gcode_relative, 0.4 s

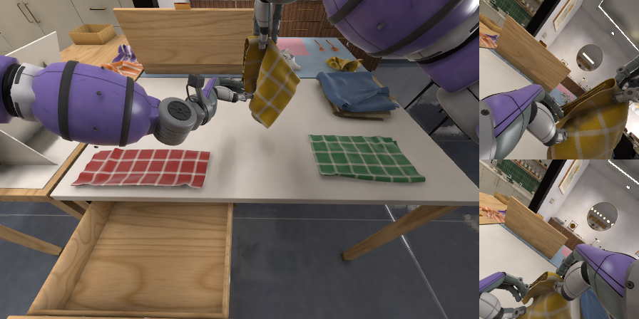R 620 -47 1112, 26 1 -97, 96 5 26, 1, tips 14 42 122, 21 57 125, 4 57 125, -13 53 121. L 626 -16 997, 36 -90 -25, -93 -38 0, 21, tips 15 -29 124, 21 -65 125, 4 -66 125, -13 -63 122. Base. Head 0 50. Camera 179 0 1253, 64 0 -77, 0 -100 0

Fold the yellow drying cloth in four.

T1 G91 G1 X0.0 Y0.0 Z0.0 A0.0 B0.0 C0.0 S0.0
T2 G91 G1 X2.8 Y1.4 Z-0.3 A0.0 B0.0 C0.0 S0.0
T2 M100 (thumb) 1.1 -15.8 -5.5
T2 M100 (index) 0.0 9.9 -2.8
T2 M100 (middle) 0.0 5.6 -1.1
T2 M100 (ring) 0.0 2.8 0.0
